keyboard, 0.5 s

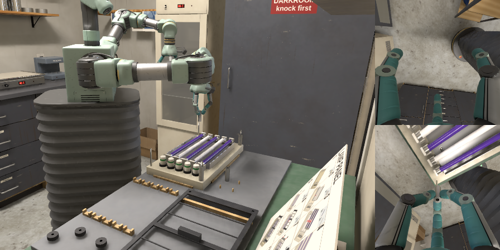R 63 344 1280, 0 100 -1, -100 0 -2, 10, tips 0 -13 146, 12 7 146, -11 6 146. L -97 218 1669, 0 100 0, 19 0 -98, 142, tips 0 82 147, 71 -41 147, -71 -41 147. Base. Camera 1359, 1 30 95, 100 -2 0

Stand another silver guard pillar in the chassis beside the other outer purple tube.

R> a2 f1 w6 x10
